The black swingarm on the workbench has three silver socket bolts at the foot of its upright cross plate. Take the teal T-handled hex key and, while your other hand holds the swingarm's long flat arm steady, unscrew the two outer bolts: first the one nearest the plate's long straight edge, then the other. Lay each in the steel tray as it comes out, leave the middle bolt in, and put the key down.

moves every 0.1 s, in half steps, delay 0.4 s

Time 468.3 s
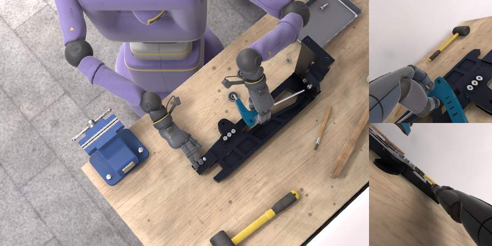C570 R477921374523591466549459423026t551588563i526630585m507630585e394881449 L534889394485599503449490585011t517475605i526449606m507449606e570875469

Ri493487513m493487512 L512482501
Ri493487513m493487512 L504492503497498504500
Ri493487513m493487512 L502496504
Ri493486513m493487512 L503496505
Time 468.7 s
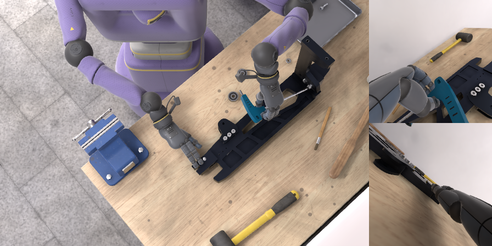C570 R477921374523591466549459423026t551588563i526629585m507629585e394881449 L539883393473596496446489583011t517475605i526449606m507449606e573874473

Ri493486513m493487513 L501492506
Ri493486513m493487513 L499490507
Ri493487513m493487512 L500490504
Ri493487513m493487512 L499492503501500497500
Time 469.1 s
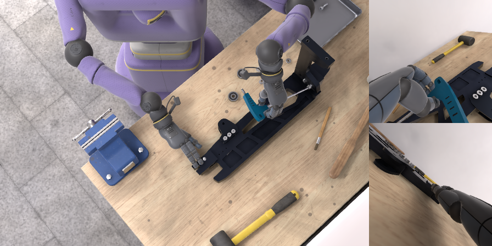C570 R477921374523591466549459423026t551588563i526630585m507630585e394881449 L540882394472596495446489583011t517475605i526449606m507449606e574874474

Ri493487513m493487512 L498496501503498496500
Ri493487513m493487513 L496506495506496493500
Ri493487513m493487513 L497518488510494489500
Ri493487513m493487513 L498528486513492485500
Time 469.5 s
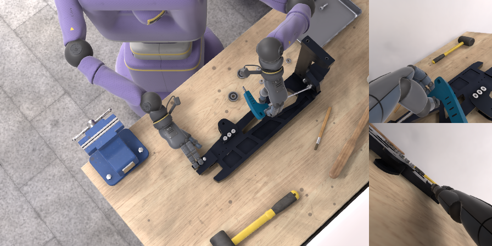C570 R477921374523591466549459423026t551588563i526630585m507630585e394881449 L540881394473596495446489583011t517475605i526449606m507449606e574873474

Ri493486513m493487513 L499532485513490485500
Ri493486513m493487512 L501532488512492483500
Ri493486513m493487512 L496530497509498482500
Ri493487513m493487512 L494526505507502486500
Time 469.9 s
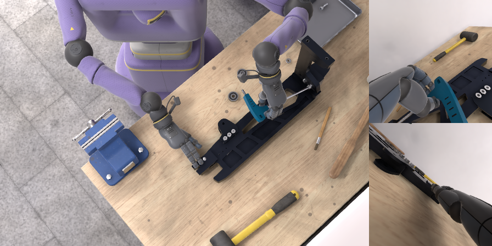C570 R477921374523591466549459423026t551588563i526630585m507630585e394881449 L540885392480598500442488581011t517475605i526449606m507449606e571874470

Ri493487513m493487512 L496514506503502492500
Ri493487513m493488512
Ri493487513m493487512
Ri493487513m493487512
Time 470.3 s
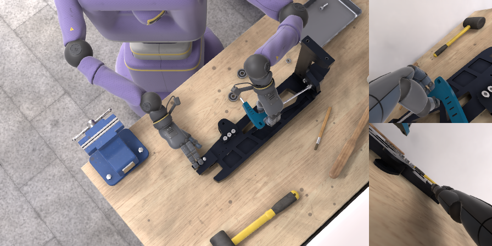C570 R477921374523591466549459423026t551588563i526630585m507630585e394881449 L539892391491599506439490579011t517475605i526449606m507449606e568875467

Ri493486513m493487513 L500500504498500496500
Ri493486513m493487512 L498506505488500488500
Ri493486513m493487512 L496506506473498480500
Ri493487513m493487512 L498500505454494473500e523508529
Ri493487513m493487512 L500492504442490466500
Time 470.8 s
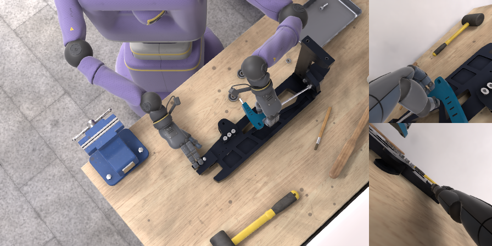C570 R477921374523591466549459423026t551588563i526630585m507630585e394881449 L539892391492600506439491579011t517475605i526449606m507449606e568875467

Ri493487513m493488512 L502490504434486463500
Ri493487513m493487513 L501490502433484461500
Ri493486513m493487513 L498494501437484461500
Ri493486513m493487513 L498496501443486465500
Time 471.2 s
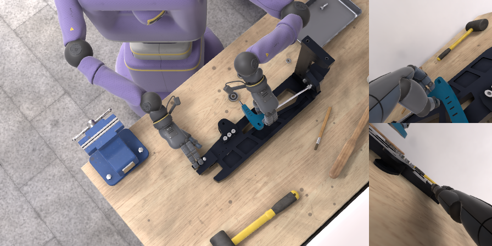C570 R477921374523591466549459423026t551588563i526630584m507630584e394881449 L539893391512596476438527574011t517475605i526449606m507449606e572877472

Ri493486513m493487513 L498496501457490474500
Ri493486513m493487513 L496496502474492482500
Ri493486513m493487512 L496502500496496491500
Ri493486513m493487512 L495508498511498499500
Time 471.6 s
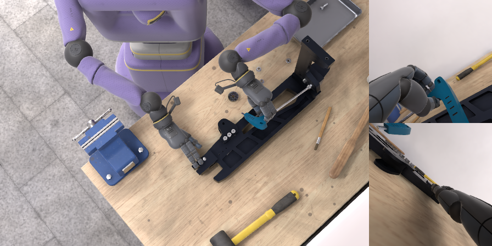C570 R477921374523591466549459423026t551588563i526630584m507630584e394881449 L540891390540569439444571544011t517475605i526449606m507449606e571884473

Ri493486513m493487512 L493504494510500502500e496492491
Ri493487513m493487512 L490498494
Ri493487513m493488512 L491494495499502503500
Ri493487513m493488512 L491494500503502507500
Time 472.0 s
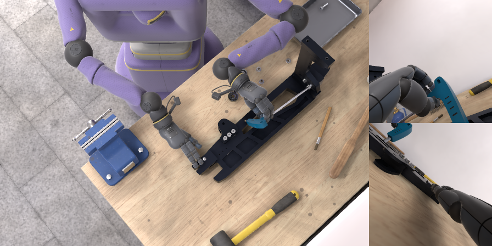C570 R477921374523591466549459423026t551588563i526630585m507630585e394881449 L540892390547560435449578536011t517475605i526449606m507449606e570886471

Ri493487513m493487512 L489494501518508516500
Ri493486513m493487513 L485496501538514524500
Ri493486513m493487513 L485496505554520534500
Ri493486513m493487512 L486496509563524539500
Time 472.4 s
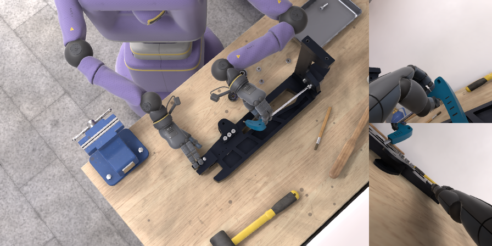C570 R477921374523591466549459423026t551588563i526630584m507630584e394881449 L539892388545563437448576538011t517475605i526449606m507449606e569885470

Ri493487513m493487512 L487492510567526543500t503463480
Ri493487513m493487512 L488492512570526544500
Ri493487513m493488512 L493490512558522539500
Ri493487513m493488512 L499488512540516532500e497480493
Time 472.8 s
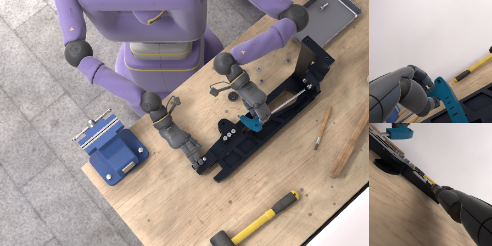C570 R477921374523591466549459423026t551588563i526630585m507630585e394881449 L536892390524587456441549564011t517475605i526449606m507449606e570880471

Ri493487513m493487512 L510480506518506525500e504484503
Ri493486513m493487512 L521470503500496522500
Ri493487513m493487512 L527466501490492520500
Ri493487513m493487512 L527466501488492517500
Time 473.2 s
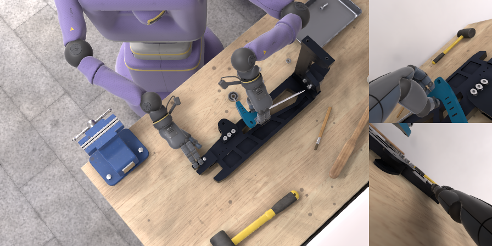C570 R477921374523591466549459423026t551588563i526630584m507630584e394881449 L533891393490599501448494585011t517475605i526449606m507449606e569876469

Ri493487512m493488512 L518474500493494512500
Ri493487512m493488512 L508488503
Ri493487513m493488512 L502496504498500501500
Ri493487513m493488512 L502496504
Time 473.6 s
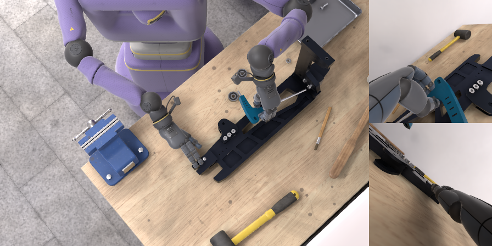C570 R477921374523591466549459423026t551588563i526630585m507630585e394881449 L538885393476597498447489584011t517475605i526449606m507449606e573874473

Ri493487513m493487512 L503494505
Ri493486513m493487512 L501490506
Ri493486513m493487512 L499488507
Ri493487513m493487512 L500488504
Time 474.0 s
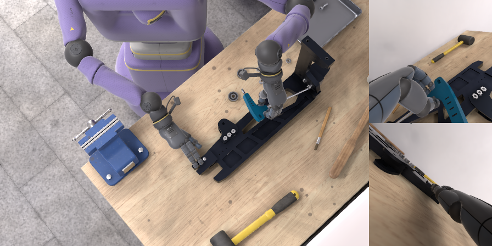C570 R477921374523591466549459423026t551588563i526630584m507630584e394881449 L540883394472596495446489583011t517475605i526449606m507449606e574874474

Ri493487513m493487512 L499494503502498499500
Ri493487513m493488512 L497500499503498496500
Ri493487513m493487512 L497512493507496492500
Ri493487513m493487512 L498524486511492486500
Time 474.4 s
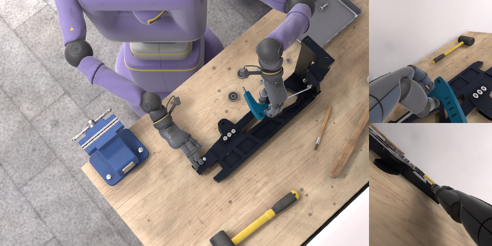C570 R477921374523591466549459423026t551588563i526630585m507630585e394881449 L540881395473596495446489583011t516475605i526449606m507449606e574873475

Ri493486513m493487512 L499532483514490482500
Ri493486513m493487512 L500532487514492482500
Ri493487513m493487512 L499530494510496484500
Ri493487513m493487512 L494528501508500485500
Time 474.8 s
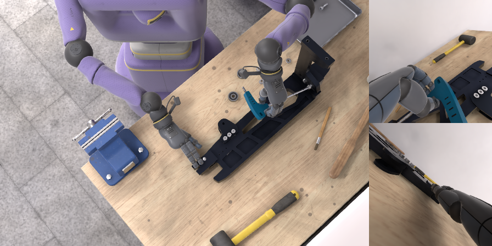C570 R477921374523591466549459423026t551588563i526630584m507630584e394881449 L540884393478598498443488581011t516475605i526449606m507449606e572873471

Ri493487513m493487512 L494520505506502488500
Ri493487513m493487512 L498508505
Ri493487513m493487513
Ri493487513m493487513
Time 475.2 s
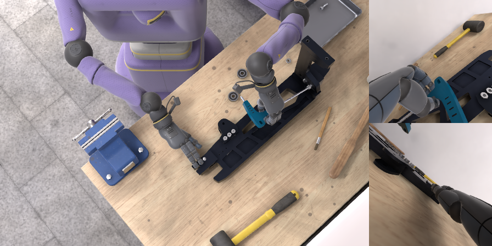C570 R477921374523591466549459423026t551588563i526630584m507630584e394881449 L539891391490599505439489578011t517475605i526449606m507449606e568875467

Ri493486513m493487513
Ri493486513m493487513 L500502504493500494500
Ri493486513m493487513 L496508506482500484500
Ri493486513m493487513 L496506506466498476500
Ri493486513m493487513 L498496505448492469500
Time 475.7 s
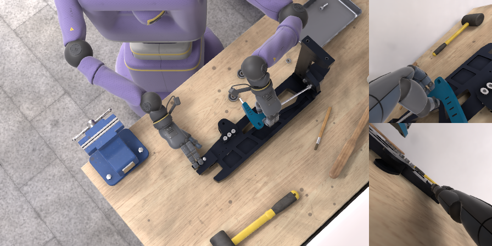C570 R477921374523591466549459423026t551588563i526630584m507630584e394881449 L539892391492599506439490579011t517475605i526449606m507449606e568875467

Ri493486513m493487513 L502490504436488464500
Ri493486513m493487513 L501490502433486461500
Ri493486513m493487513 L501492502435484460500e501524506
Ri493486513m493487513 L500494500438484463500e495524498
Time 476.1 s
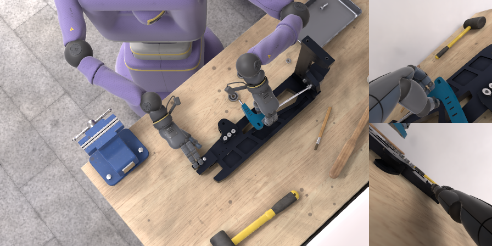C570 R477921374523591466549459423026t551588563i526630585m507630585e394881449 L539893391508598482438519576011t517475605i526449606m507449606e571877471

Ri493486513m493487513 L498496501450488469500
Ri493486513m493487513 L497498504463492478500
Ri493486513m493487513 L496500502482494486500t505463480
Ri493486513m493487513 L496506497502496495500
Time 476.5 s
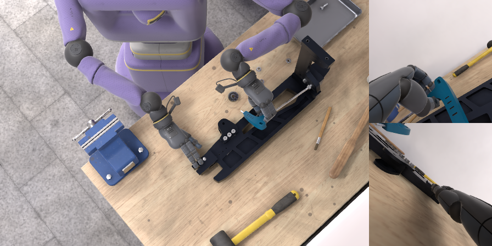C570 R477921374523591466549459423026t551588563i526630585m507630585e394881449 L540891390533578447441561553011t517475605i526449606m507449606e572882473

Ri493486513m493487513 L496504495511500499500
Ri493486513m493487513 L491500495
Ri493486513m493487513 L489496496503500501500
Ri493486513m493487513 L491494495500500504500
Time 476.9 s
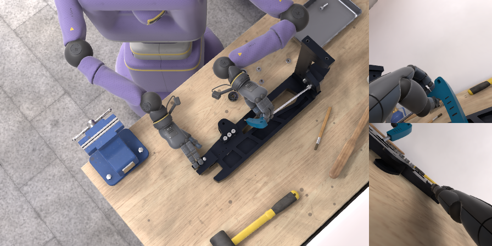C570 R477921374523591466549459423026t551588563i526630585m507630585e394881449 L540892390547560435448578535011t517475605i526449606m507449606e570886472

Ri493486513m493487513 L490492498509504509500
Ri493486513m493487513 L487496500526512518500
Ri493486513m493487513 L486498502545518530500
Ri493486513m493487513 L486496507557522537500
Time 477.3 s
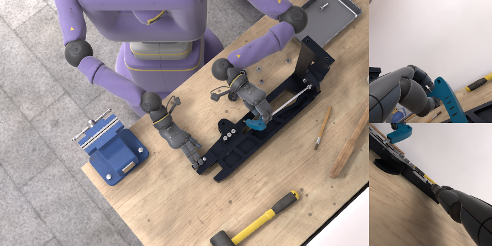C570 R477921374523591466549459423026t551588563i526630585m507630585e394881449 L539892389546562437448577538011t517475605i526449606m507449606e569886470

Ri493486513m493487513 L487494510564524541500e506464499
Ri493486513m493487513 L488494512569524543500
Ri493486513m493487513 L490492511567526543500
Ri493486513m493487513 L494488512551520538500
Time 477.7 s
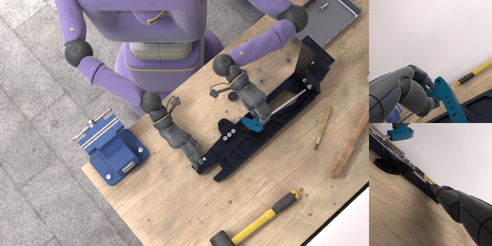C570 R477921374523591466549459423026t551588563i526630585m507630585e394881449 L536892389525586455441550563011t517475605i526449606m507449606e570882471

Ri493486513m493487513 L502484510531512527500
Ri493486513m493487513 L514476507510504522500
Ri493486513m493487513 L523466502494496520500
Ri493486513m493487513 L527464501490490520500
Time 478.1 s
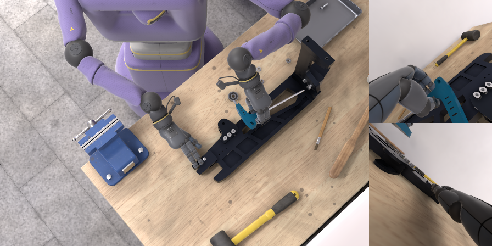C570 R477921374523591466549459423026t551588563i526630585m507630585e394881449 L533891392495600494446503584011t517475605i526449606m507449606e570876469

Ri493486513m493487513 L524470500491492518500
Ri493486513m493487513 L514482502494496510500
Ri493486513m493487513 L506492504
Ri493486513m493487513 L502496504
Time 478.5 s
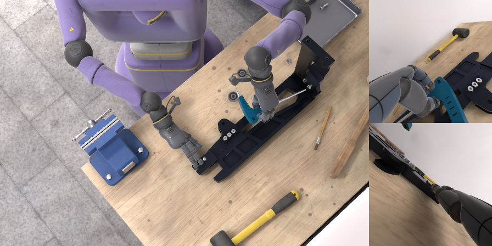C570 R477921374523591466549459423026t551588563i526630585m507630585e394881449 L537885393477597498447489584011t517475605i526449606m507449606e572874472

Ri493486513m493487513 L502496504
Ri493486513m493487513 L500492504
Ri493486513m493487513 L499490507
Ri493486513m493487513 L499488507
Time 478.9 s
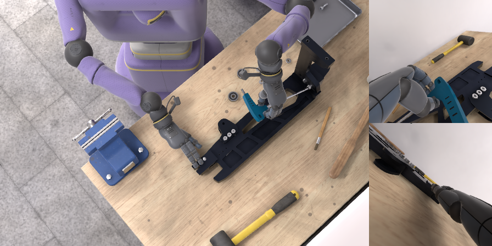C570 R477921374523591466549459423026t551588563i526630585m507630585e394881449 L540883393473596495446489583011t517475605i526449606m507449606e573874474

Ri493486513m493487513 L500490504
Ri493486513m493487513 L498496501501498497500
Ri493486513m493487513 L498504496505496496500
Ri493486513m493486513 L498516490508494489500
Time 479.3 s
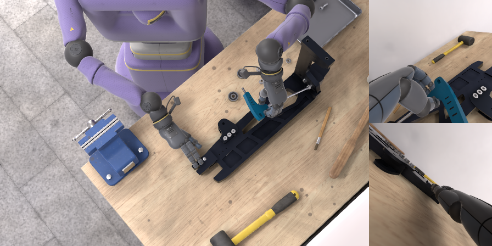C570 R477921374523591466549459423026t551588563i526630585m507630585e394881449 L540882394473596495446489583011t517475605i526449606m507449606e574874474

Ri493486513m493486513 L497526484513492485500
Ri493486513m493486513 L499532483515490484500
Ri493486513m493487512 L500532487512492483500
Ri493486513m493487512 L496530497509496482500
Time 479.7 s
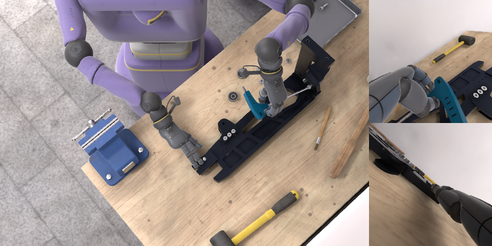C570 R477921374523591466549459423026t551588563i526630585m507630585e394881449 L540882394475597496444489582011t517475605i526449606m507449606e572874472

Ri493486513m493487512 L493526503507502486500
Ri493486513m493487512 L494516505505502491500
Ri493487513m493487512
Ri493487513m493487512
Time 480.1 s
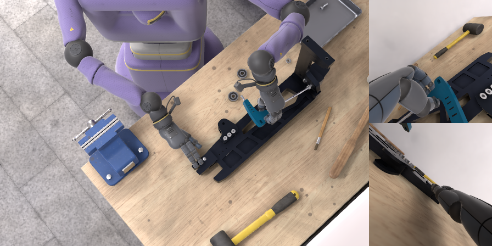C570 R477921374523591466549459423026t551588563i526629585m507629585e394881449 L540889391487599504439489578011t517475605i526449606m507449606e568875467

Ri493487512m493488512
Ri493487513m493487512 L500498504497500499500
Ri493487513m493487512 L498504505489500490500e510500511
Ri493487513m493487512 L496508506477500480500
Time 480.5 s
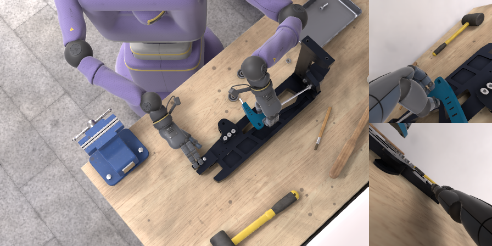C570 R477921374523591466549459423026t551588563i526630585m507630585e394881449 L539892391492599506439490579011t517475605i526449606m507449606e567875466

Ri493487513m493487512 L496502506458494473500
Ri493487513m493487512 L500494504442490468500
Ri493487513m493487512 L502488504434486463500
Ri493487513m493487512 L501490502433484461500
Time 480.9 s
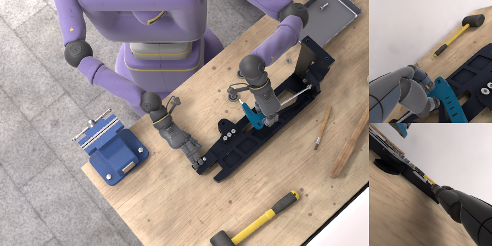C570 R477921374523591466549459423026t551588563i526630585m507630585e394881449 L539893391499600498439501579011t517475605i526449606m507449606e569876468

Ri493487513m493487512 L500494500435484462500
Ri493487513m493487512 L498496501443486465500
Ri493487513m493487512 L496496502456488472500
Ri493487513m493487512 L496496502470492479500e489512490
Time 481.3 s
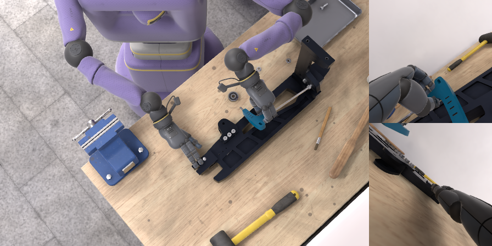C570 R477921374523591466549459423026t551588563i526630585m507630585e394881449 L540892390526586456439550561011t517475605i526449606m507449606e572880473

Ri493487513m493487512 L496502500490496489500
Ri493487513m493487512 L496504497508498498500
Ri493487513m493487512 L493506494
Ri493487513m493487512 L491500495505500502500
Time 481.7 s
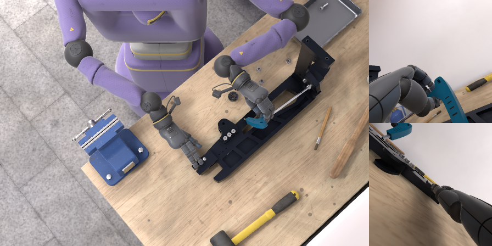C570 R477921374523591466549459423026t551588563i526630585m507630585e394881449 L540891390547559434449579534011t517475605i526449606m507449606e570885472

Ri493487513m493487512 L491496495501502502500
Ri493487513m493487513 L492492497502502504500
Ri493487513m493487513 L488494499515506513500
Ri493487513m493487513 L485496501534514524500
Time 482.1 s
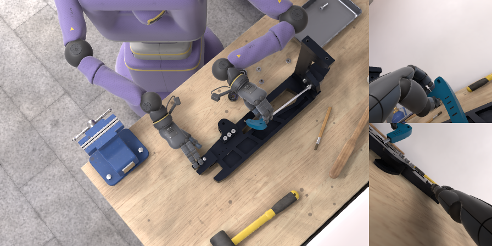C570 R477921374523591466549459423026t551588563i526630585m507630585e394881449 L539892389546562437448577538011t517475605i526449606m507449606e569885470

Ri493486513m493487513 L485496505551520533500
Ri493487513m493487512 L486496509561522540500
Ri493487513m493487512 L487494510566524542500
Ri493487513m493487512 L488492512569526543500e498468490
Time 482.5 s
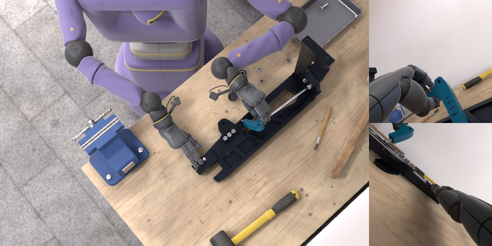C570 R477921374523591466549459423026t551588563i526630585m507630585e394881449 L536892389533577446443562553011t517475605i526449606m507449606e569884470

Ri493487513m493487512 L491490513562524541500
Ri493487513m493487512 L499488512544518532500
Ri493487513m493487512 L508482507523510525500
Ri493487513m493487512 L518470505502500523500
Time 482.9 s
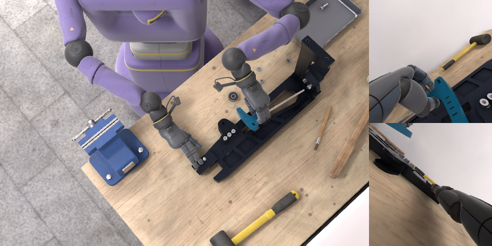C570 R477921374523591466549459423026t551588563i526630585m507630585e394881449 L534892391504598482442517580011t517475605i526449606m507449606e570877470

Ri493487513m493487512 L525464501492492521500
Ri493487512m493487512 L527466501489490519500
Ri493487512m493487512 L520474499491494513500
Ri493487512m493488512 L512486501494496507500
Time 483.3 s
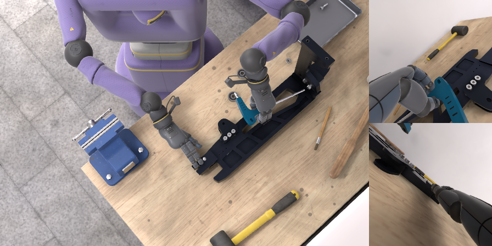C570 R477921374523591466549459423026t551588563i526630585m507630585e394881449 L536887394481598501448489585011t517475605i526449606m507449606e570875470

Ri493487512m493488512 L504494503
Ri493487512m493488512 L500496504
Ri493487513m493488512 L501496506
Ri493487513m493488512 L501492506
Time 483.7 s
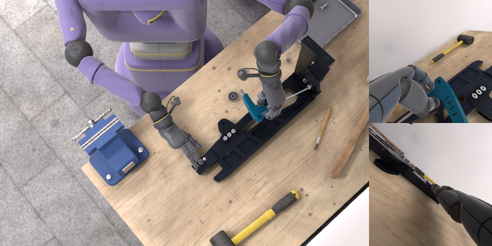C570 R477921374523591466549459423026t551588563i526630585m507630585e394881449 L539883393473596495446489583011t517475605i526449606m507449606e573874474

Ri493487513m493488512 L501490506
Ri493487513m493487512 L500488504
Ri493486513m493487512 L499492503501500497500
Ri493486513m493487512 L497498499503498496500
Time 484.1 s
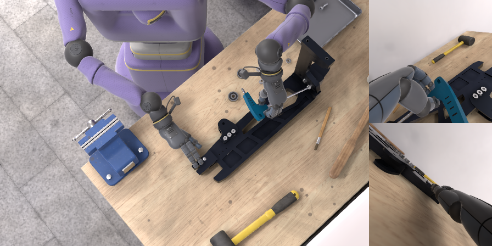C570 R477921374523591466549459423026t551588563i526630584m507630584e394881449 L540882394472596495445489583011t517475605i526449606m507449606e574874474

Ri493487513m493487512 L497508495506496493500
Ri493487513m493487512 L497520488510494489500
Ri493487513m493487512 L498530486515492484500
Ri493487513m493487512 L501532484514490482500
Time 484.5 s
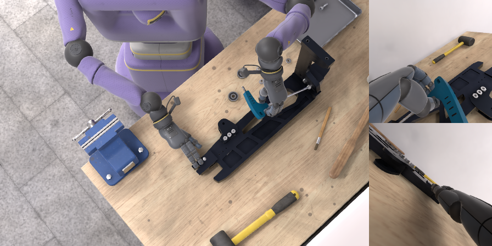C570 R477921374523591466549459423026t551588563i526630585m507630585e394881449 L540881394474596495445489583011t517475605i526449606m507449606e573873474

Ri493487513m493487513 L500532491512494483500
Ri493487513m493487513 L496530500508500485500
Ri493486513m493487513 L496524506505502487500
Ri493486513m493487513 L498512505503502492500
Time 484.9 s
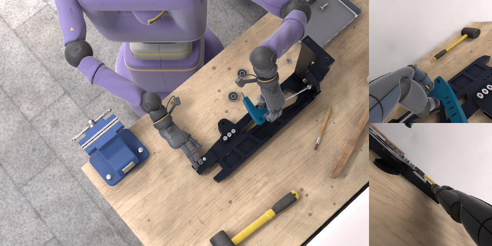C570 R477921374523591466549459423026t551588563i526630584m507630584e394881449 L540888391485599503439488579011t517475605i526449606m507449606e569874468

Ri493486513m493487513
Ri493486513m493487513
Ri493486513m493487513
Ri493486513m493487513 L501498502t503463480
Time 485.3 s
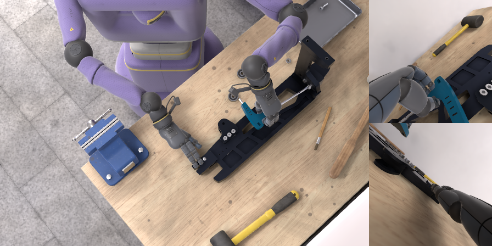C570 R477921374523591466549459423026t551588563i526630584m507630584e394881449 L539892391492599506440490579011t518475605i526449606m507449606e568875467

Ri493486513m493487513 L494498496
Ri493486513m493487513 L491488495496500506500
Ri493486513m493487513 L496468502488504517500
Ri493486513m493487513 L505454511483508526500e525492530
Ri493486513m493487513 L512454516483508526500e532488540
Ri493486513m493487513 L511466515487504519500e524494531
